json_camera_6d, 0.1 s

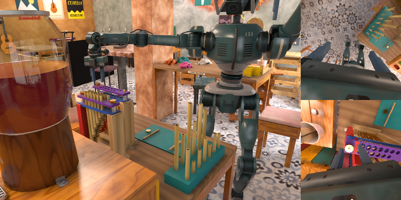R -273 -108 1178, 3 94 34, 96 7 -26, 40. L 494 -288 770, 2 94 34, -96 -8 28, 110. Base. Camera 615, -2 -94 -34
{"right": {"position": [-0.273, -0.108, 1.178], "rotation": [0.270, -0.333, 0.903, 0.963, 0.069, -0.262], "gripper": 0.040}, "left": {"position": [0.494, -0.288, 0.770], "rotation": [-0.293, 0.331, -0.897, -0.956, -0.077, 0.284], "gripper": 0.110}, "base": [0.000, 0.000, 0.000]}

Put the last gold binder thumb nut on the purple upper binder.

{"right": {"position": [-0.245, -0.116, 1.172], "rotation": [0.055, -0.340, 0.939, 0.998, -0.005, -0.060], "gripper": 0.040}, "left": {"position": [0.494, -0.288, 0.771], "rotation": [-0.293, 0.331, -0.897, -0.956, -0.078, 0.284], "gripper": 0.110}, "base": [0.000, 0.000, 0.000]}
